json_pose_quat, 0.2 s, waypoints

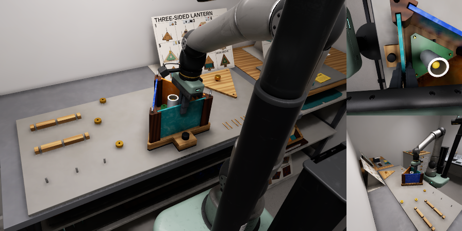R 350 -8 142, 0 10 -99, 100 0 0, 6. Base. Camera -210 366 660, 66 -40 -63, -48 -88 6
{"arm": {"position": [0.350, -0.008, 0.142], "rotation": [0.036, -0.706, -0.706, -0.036], "gripper": 0.006}, "base": [0.000, 0.000, 0.000]}

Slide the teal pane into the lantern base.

{"arm": {"gripper": 0.018}}
